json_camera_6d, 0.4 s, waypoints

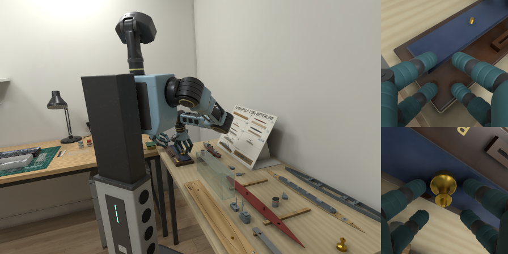R -37 145 1343, 13 92 36, -80 -12 59, 35, tips 19 -26 131, 19 26 131, -19 25 131, -19 -25 131. L -164 109 1497, 80 58 -14, -35 27 -90, 13, tips 19 15 131, 19 -15 131, -19 -15 131, -19 15 131. Base. Camera 537, -6 -96 -27
{"right": {"position": [-0.037, 0.145, 1.343], "rotation": [-0.590, 0.366, -0.719, -0.796, -0.117, 0.594], "gripper": 0.035, "thumb": [0.019, -0.026, 0.131], "index": [0.019, 0.026, 0.131], "middle": [-0.019, 0.025, 0.131], "ring": [-0.019, -0.025, 0.131]}, "left": {"position": [-0.164, 0.109, 1.497], "rotation": [0.481, -0.770, -0.419, -0.351, 0.269, -0.897], "gripper": 0.013, "thumb": [0.019, 0.015, 0.131], "index": [0.019, -0.015, 0.131], "middle": [-0.019, -0.015, 0.131], "ring": [-0.019, 0.015, 0.131]}, "base": [0.000, 0.000, 0.000]}

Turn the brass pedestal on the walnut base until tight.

{"right": {"position": [-0.055, 0.146, 1.344], "rotation": [0.450, 0.331, -0.829, -0.893, 0.169, -0.417], "gripper": 0.035, "thumb": [0.019, -0.026, 0.131], "index": [0.019, 0.026, 0.131], "middle": [-0.019, 0.025, 0.131], "ring": [-0.019, -0.025, 0.131]}, "left": {"position": [-0.163, 0.113, 1.498], "rotation": [0.485, -0.768, -0.418, -0.351, 0.267, -0.898], "gripper": 0.014, "thumb": [0.019, 0.015, 0.132], "index": [0.019, -0.015, 0.131], "middle": [-0.019, -0.023, 0.133], "ring": [-0.019, 0.018, 0.133]}, "base": [0.000, 0.000, 0.000]}
